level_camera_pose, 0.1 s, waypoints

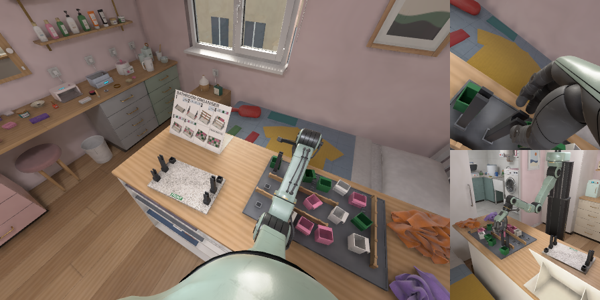R 347 667 576, 0 100 0, 53 0 85, 30, tips 19 31 149, 31 81 150, 8 81 150, -13 48 80. Base. Camera 844, 0 73 68, 100 0 0
R587667394500600500553500585030t500500500i500500500m500500500r500500500 B500500500

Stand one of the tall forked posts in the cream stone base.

R587670394500600500552500585021t500505500i500496500m500495500
